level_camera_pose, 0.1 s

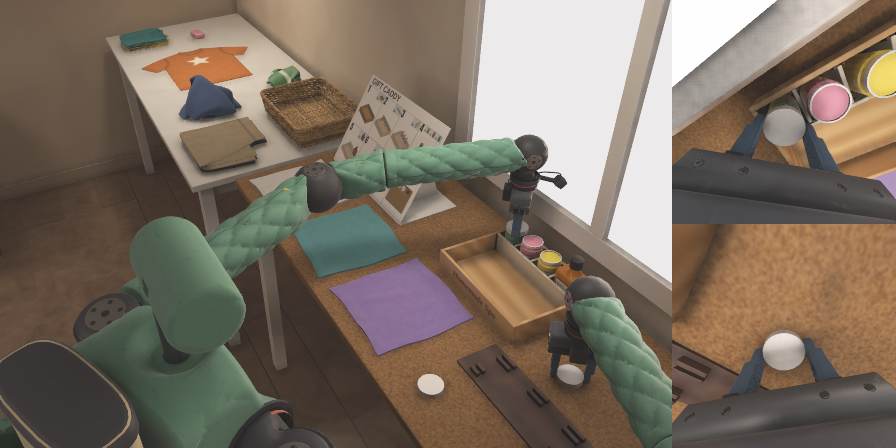R 443 1042 881, 0 100 0, 96 0 -27, 54. L 420 967 1300, 0 100 0, -33 0 -94, 54. Base. Camera 1057, -2 59 81, 100 4 0
R611760470500600500596500473054 L605742575500600500467500406054 B500500500

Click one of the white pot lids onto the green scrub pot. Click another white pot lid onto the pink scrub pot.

R611760470500600500596500473044 L605743575500600500467500405044
